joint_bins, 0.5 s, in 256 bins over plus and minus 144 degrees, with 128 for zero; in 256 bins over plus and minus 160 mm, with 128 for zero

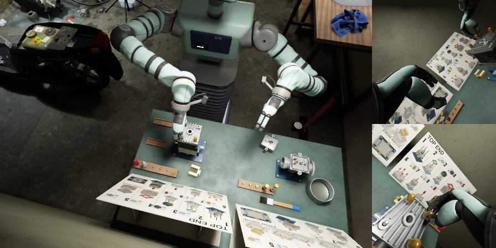R joints 120 42 -90 89 102 -86 104, 596 -19 205, -1 0 -100, 100 -4 -1, 4, tips 11 30 105, 20 48 105, 5 46 105. L joints 39 64 6 132 84 -92 60, 508 259 242, 41 -13 -90, -86 26 -43, 37, tips 12 -14 105, 17 -64 105, 4 -64 106. Torso joints 185. Base. Camera 933 93 969, -45 -12 -89, -24 97 -1

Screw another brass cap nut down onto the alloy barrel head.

137 112 113 107 156 107 167 15 126 117 131 129 133 129 129 133 130 128 128 128 128 128 128 128 117 128 128 128 128 128 128 128 128 128 128 128 128 128
